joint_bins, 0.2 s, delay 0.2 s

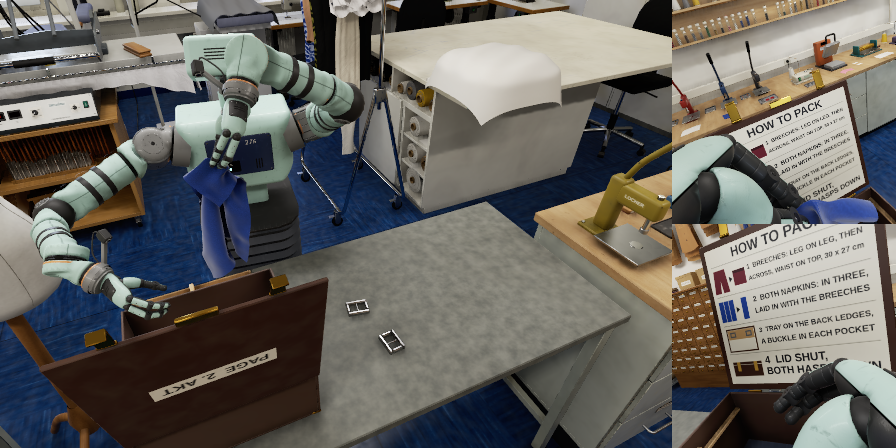R joints 49 66 -29 90 129 -53 42, 571 -215 283, -10 86 -50, 99 12 1, 45, tips 12 10 105, 18 68 106, 3 68 106. L joints 121 36 -55 69 112 -101 112, 542 -54 559, 6 -50 -87, -99 -11 -1, 0, tips 12 -31 106, 18 -42 105, 4 -41 106. Torso joints 257. Base. Camera 1261 -24 935, -77 20 -61, 27 96 -2

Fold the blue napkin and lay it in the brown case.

128 129 128 129 128 128 128 143 128 128 128 128 128 128 128 128 128 128 128 128 128 128 128 128 0 128 128 128 128 128 128 128 128 128 128 128 128 128
